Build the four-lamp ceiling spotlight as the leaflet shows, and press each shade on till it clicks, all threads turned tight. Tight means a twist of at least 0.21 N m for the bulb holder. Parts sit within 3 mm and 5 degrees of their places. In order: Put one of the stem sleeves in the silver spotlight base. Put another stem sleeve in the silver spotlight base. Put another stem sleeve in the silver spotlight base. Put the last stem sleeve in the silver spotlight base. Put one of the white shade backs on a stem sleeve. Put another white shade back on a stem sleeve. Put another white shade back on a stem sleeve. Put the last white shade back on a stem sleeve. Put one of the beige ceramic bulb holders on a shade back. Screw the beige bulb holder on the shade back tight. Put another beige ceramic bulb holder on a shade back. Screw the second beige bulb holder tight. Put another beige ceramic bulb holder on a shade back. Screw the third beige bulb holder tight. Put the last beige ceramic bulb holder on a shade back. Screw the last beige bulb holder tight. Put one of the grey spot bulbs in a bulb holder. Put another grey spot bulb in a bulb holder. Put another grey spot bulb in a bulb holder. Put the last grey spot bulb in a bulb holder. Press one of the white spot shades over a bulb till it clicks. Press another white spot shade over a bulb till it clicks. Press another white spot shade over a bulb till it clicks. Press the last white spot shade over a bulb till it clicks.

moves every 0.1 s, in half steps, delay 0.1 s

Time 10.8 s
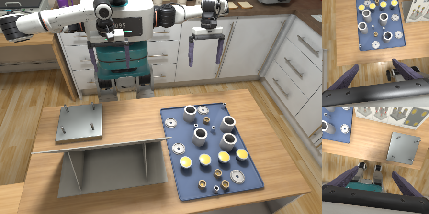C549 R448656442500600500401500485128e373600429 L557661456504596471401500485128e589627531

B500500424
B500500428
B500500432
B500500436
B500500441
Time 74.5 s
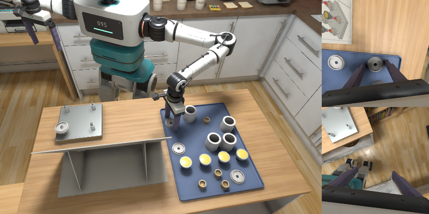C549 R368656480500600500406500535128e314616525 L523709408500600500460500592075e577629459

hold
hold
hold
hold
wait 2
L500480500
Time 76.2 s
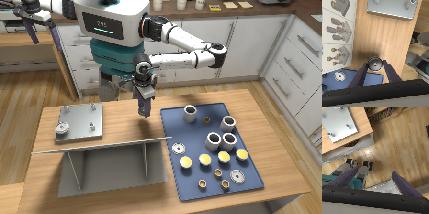C549 R368656480500600500406500535128e314616525 L484690411501600500452500588058e556626428

L390492505500492503500
L390492505499492502500e403486438
L391492507499492502500e398486447
L391490507499494502500e393488455
L390490505500494503500e395490465
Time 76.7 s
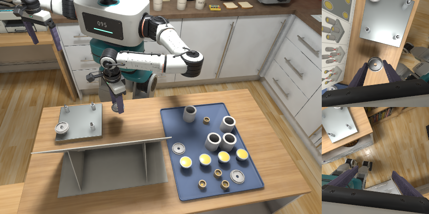C549 R368656480500600500406500535128e314616524 L454688413501600500446501584058e528623412

L390490505500492503500e390490474
L390492505499492502500e394492482
L390492505499492502500e392494491
L390490505500492503500e395494499
L390490505500492503500e396494508
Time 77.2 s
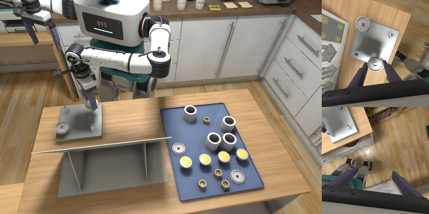C549 R368656480500600500406500535128e314616525 L424685415501600501439500579058e498621408

L393494505499494502500e396494516
L398500505499494502500
L408506503497494503500
L435518502497496503500
L466526500
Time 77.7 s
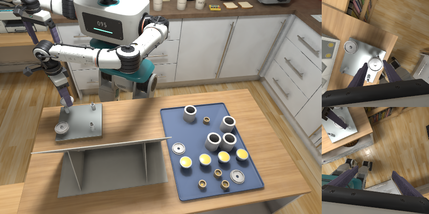C549 R368656480500600500406500535128e314616524 L399686417501600500435500576058e473621414

L487518497
hold
L500500500
hold
hold
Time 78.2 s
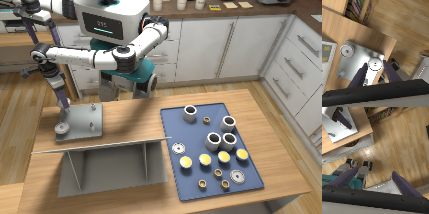C549 R368656480500600500406500535128e314616525 L397688417500600500435500576058e472623415

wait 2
L501506498
L501512498
L501514498
L500512500
L500514500
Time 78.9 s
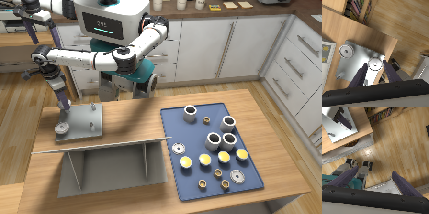C549 R368656480500600500406500535128e314616525 L397691416500600500435500576058e472624415

L500518500
L500518500
L500514500
L500510500
L500506500
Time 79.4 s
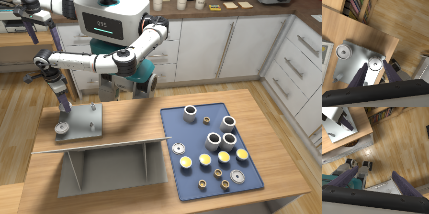C549 R368656480500600500406500535128e314616525 L397695417500600500435500576058e472627414

L500504500
hold
hold
L500502500500500500517
hold
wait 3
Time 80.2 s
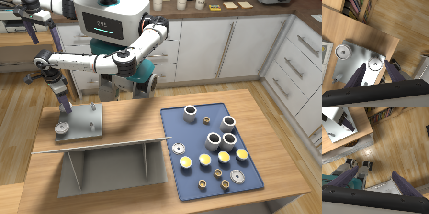C549 R368656480500600500406500535128e314616525 L397696417500600500435500576075e472627414

hold
L502490501
L502472501
L513448498e511470496
L532432491500498500500e532460491
